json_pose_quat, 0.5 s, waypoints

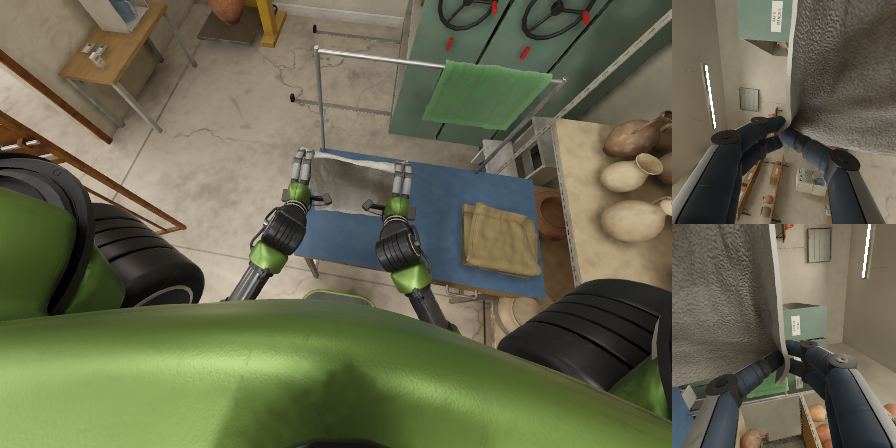R 469 -98 1258, 99 0 14, -14 0 99, 0, tips 0 -7 143, 12 7 145, -12 7 145. L 468 146 1258, 99 0 14, 14 0 -99, 0, tips 0 5 142, 12 -6 145, -12 -6 145. Base. Camera 85 9 1806, 35 6 -93, 16 -99 0
{"right": {"position": [0.469, -0.098, 1.258], "rotation": [0.535, 0.462, 0.463, 0.534], "gripper": 0.000, "thumb": [0.000, -0.007, 0.143], "index": [0.012, 0.007, 0.145], "middle": [-0.012, 0.007, 0.145]}, "left": {"position": [0.468, 0.146, 1.258], "rotation": [0.533, -0.463, 0.464, -0.535], "gripper": 0.000, "thumb": [0.000, 0.005, 0.142], "index": [0.012, -0.006, 0.145], "middle": [-0.012, -0.006, 0.145]}, "base": [0.000, 0.000, 0.000]}

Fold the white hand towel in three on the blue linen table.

{"right": {"position": [0.446, -0.088, 1.224], "rotation": [0.530, 0.469, 0.467, 0.530], "thumb": [0.000, 0.011, 0.132], "index": [0.012, -0.009, 0.137], "middle": [-0.012, -0.010, 0.138]}, "left": {"position": [0.445, 0.156, 1.224], "rotation": [0.529, -0.468, 0.467, -0.532], "thumb": [0.000, -0.012, 0.133], "index": [0.012, 0.008, 0.138], "middle": [-0.012, 0.008, 0.138]}}
